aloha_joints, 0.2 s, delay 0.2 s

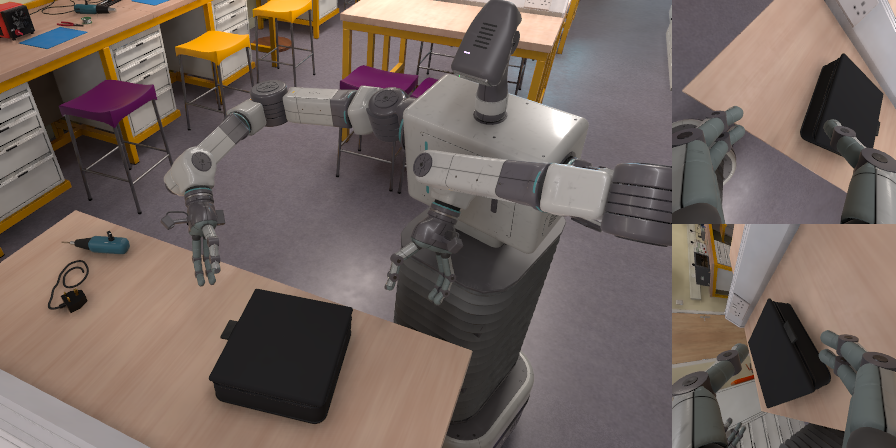R joints 79 75 -71 96 -52 47 -73, 646 -275 962, 43 70 -57, -7 -61 -79, 79, tips 0 -49 146, 12 48 147, -12 48 147. L joints 140 24 -104 135 -98 84 75, 396 58 961, 58 8 -81, 69 -59 43, 89, tips 0 54 146, 12 -52 147, -12 -52 147. Torso joints 168. Camera 1038 435 1709, -57 -53 -63, -68 73 1
[2.438, 0.413, -1.823, 2.349, -1.705, 1.464, 1.315, 0.71, 0.000, 0.054, 0.146, 0.012, -0.052, 0.147, -0.012, -0.052, 0.147, 1.380, 1.314, -1.243, 1.675, -0.915, 0.822, -1.273, 0.63, 0.000, -0.049, 0.146, 0.012, 0.048, 0.147, -0.012, 0.048, 0.147, 0.168]

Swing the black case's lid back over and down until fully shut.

done
